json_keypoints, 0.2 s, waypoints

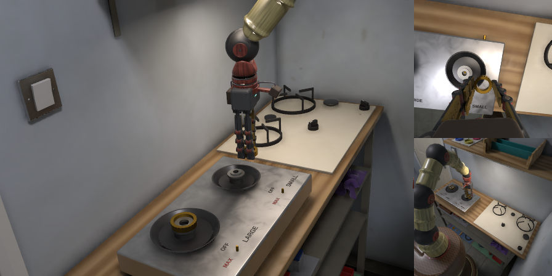R 596 196 151, 0 -1 -100, 17 -98 1, 45. Base. Camera 86 1131 699, 51 -74 -43, -84 -53 -10
{"arm": {"points": [596.0, 197.9, 270.8, 590.6, 228.3, 150.4, 601.8, 164.4, 151.2]}, "base": [0.0, 0.0, 0.000]}

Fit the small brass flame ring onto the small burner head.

{"arm": {"points": [606.8, 238.0, 276.8, 601.2, 266.2, 156.6, 611.9, 208.1, 157.0]}, "base": [0.0, 0.1, 0.000]}
